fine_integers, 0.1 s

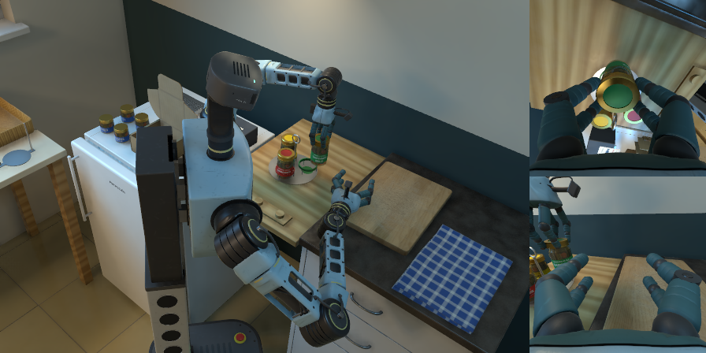R 481 121 164, 59 81 0, 81 -59 0, 76, tips 19 -46 131, 19 46 131, -19 46 131, -19 -46 131. L 429 346 172, 0 0 -100, -55 -84 0, 43, tips 19 30 130, 19 -30 131, -19 -28 131, -19 29 131. Base. Camera -49 -981 1158, 16 75 -64, 98 -17 5
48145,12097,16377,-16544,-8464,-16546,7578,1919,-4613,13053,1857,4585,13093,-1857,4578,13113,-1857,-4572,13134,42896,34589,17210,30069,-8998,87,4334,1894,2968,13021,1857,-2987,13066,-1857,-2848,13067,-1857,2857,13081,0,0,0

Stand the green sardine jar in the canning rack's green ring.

48128,12051,16393,-16542,-8434,-16553,7571,1915,-4590,13055,1857,4623,13090,-1857,4616,13110,-1857,-4533,13137,41014,37865,16223,30997,-5276,-13,2836,1884,2072,12897,1957,-1504,12760,-1757,-1648,12769,-1757,1649,12842,-4,-1,1
